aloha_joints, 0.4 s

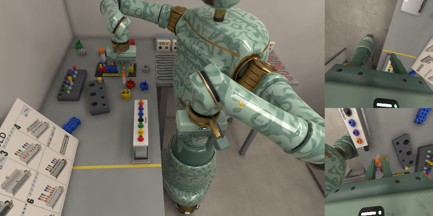R joints 105 43 -88 123 -117 115 -21, 368 -155 245, 1 0 -100, 89 -45 1, 18. L joints 117 70 -86 117 163 -140 -11, 362 332 328, -1 0 -100, 90 -43 -1, 68. Torso joints 402. Base. Camera 619 559 805, -38 -59 -72, -87 50 5
[2.041, 1.214, -1.504, 2.045, 2.846, -2.436, -0.193, 0.62, 1.826, 0.750, -1.528, 2.149, -2.043, 2.006, -0.361, 0.16, 0.402, 0.000, 0.000, 0.000]

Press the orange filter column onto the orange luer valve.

[2.041, 1.212, -1.504, 2.045, 2.846, -2.435, -0.191, 0.62, 1.748, 0.514, -1.492, 2.193, -2.075, 1.976, -0.068, 0.00, 0.402, 0.000, 0.000, 0.000]
